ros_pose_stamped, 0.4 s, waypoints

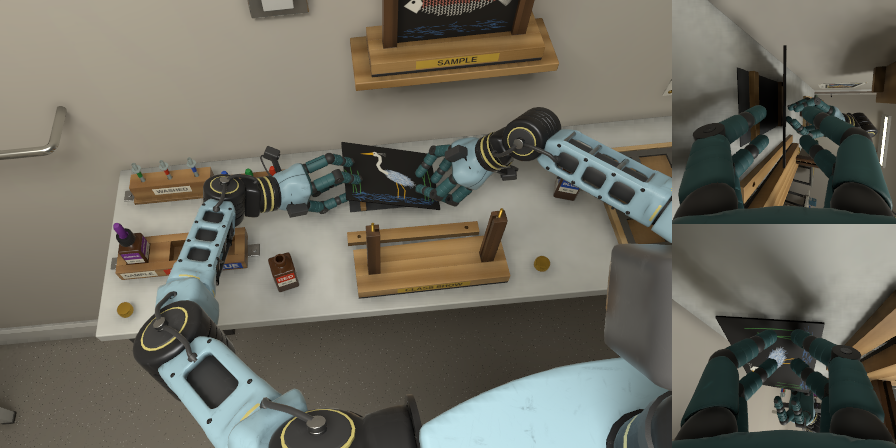R 588 31 35, 22 60 -77, -97 15 -17, 14, tips 19 -15 131, 19 15 131, -19 15 131, -19 -15 131. L 596 181 62, 29 -90 -32, -1 -34 94, 36, tips 18 26 131, 19 -26 131, -19 -25 131, -19 26 131. Base. Camera 11 199 894, 51 1 -86, -10 -99 -7
right_pose: {position: {x: 0.5877, y: 0.0311, z: 0.0349}, orientation: {x: -0.632, y: 0.697, z: 0.155, w: 0.302}}
right_gripper: {position: 0.0136}
right_thumb: {thumb_x: 0.0187, thumb_y: -0.0149, thumb_z: 0.1310}
right_index: {index_x: 0.0186, index_y: 0.0149, index_z: 0.1311}
right_middle: {middle_x: -0.0186, middle_y: 0.0150, middle_z: 0.1310}
right_ring: {ring_x: -0.0186, ring_y: -0.0154, ring_z: 0.1313}
left_pose: {position: {x: 0.5964, y: 0.1808, z: 0.0622}, orientation: {x: 0.810, y: 0.078, z: 0.122, w: 0.568}}
left_gripper: {position: 0.0361}
left_thumb: {thumb_x: 0.0184, thumb_y: 0.0262, thumb_z: 0.1310}
left_index: {index_x: 0.0186, index_y: -0.0261, index_z: 0.1308}
left_middle: {middle_x: -0.0186, middle_y: -0.0254, middle_z: 0.1306}
left_ring: {ring_x: -0.0186, ring_y: 0.0260, ring_z: 0.1310}
base: {forward: 0.0000, left: 0.0000, turn_left: 0.000}

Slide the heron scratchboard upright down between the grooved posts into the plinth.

right_pose: {position: {x: 0.5877, y: 0.0318, z: 0.0344}, orientation: {x: -0.633, y: 0.698, z: 0.154, w: 0.299}}
right_gripper: {position: 0.0158}
right_thumb: {thumb_x: 0.0187, thumb_y: -0.0141, thumb_z: 0.1305}
right_index: {index_x: 0.0186, index_y: 0.0175, index_z: 0.1321}
right_middle: {middle_x: -0.0186, middle_y: 0.0162, middle_z: 0.1309}
right_ring: {ring_x: -0.0186, ring_y: -0.0152, ring_z: 0.1312}
left_pose: {position: {x: 0.5964, y: 0.1728, z: 0.0594}, orientation: {x: 0.812, y: 0.078, z: 0.122, w: 0.565}}
left_gripper: {position: 0.0366}
left_index: {index_x: 0.0186, index_y: -0.0262, index_z: 0.1307}
left_middle: {middle_x: -0.0186, middle_y: -0.0253, middle_z: 0.1306}
left_ring: {ring_x: -0.0186, ring_y: 0.0255, ring_z: 0.1311}
base: {forward: -0.0001, left: -0.0001, turn_left: 0.000}
